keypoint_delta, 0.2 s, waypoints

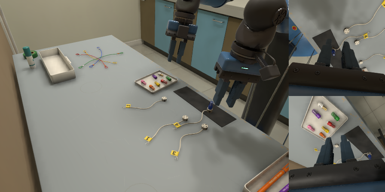R 101 305 667, -20 95 -22, 98 19 -4, 21. L 205 320 434, -16 99 0, -99 -16 2, 26. Camera 408, -1 57 82, 100 2 0

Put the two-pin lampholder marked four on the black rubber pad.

R500500500 L519484495479491476478499475
